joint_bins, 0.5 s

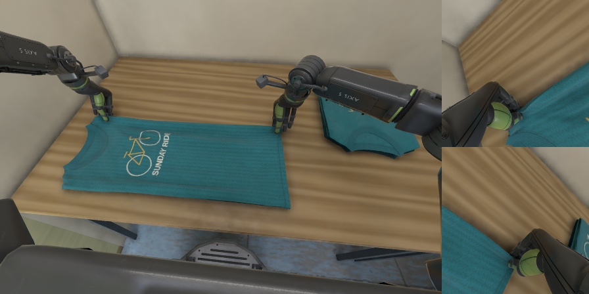R joints 85 33 -92 85 -105 76 -126, 529 -143 29, -40 0 -92, 92 0 -40, 0, tips 15 37 125, 21 52 126, 3 51 127, -13 47 122, -27 49 109. L joints -60 141 8 66 -29 41 167, 526 464 29, -40 0 -92, -92 -2 40, 0, tips 16 -37 125, 22 -51 126, 2 -47 125, -13 -47 122, -28 -49 109. Torso joints 346. Base. Head 6 54. Camera 96 8 504, 58 6 -82, 10 -100 0

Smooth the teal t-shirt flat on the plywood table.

128 132 127 138 118 122 136 101 124 77 148 131 167 138 127 159 133 128 148 128 127 146 128 135 123 127 138 126 114 127 100 123 176 147 130 89 137 127 100 133 128 109 128 128 109 128 128 128 128 128 128 128
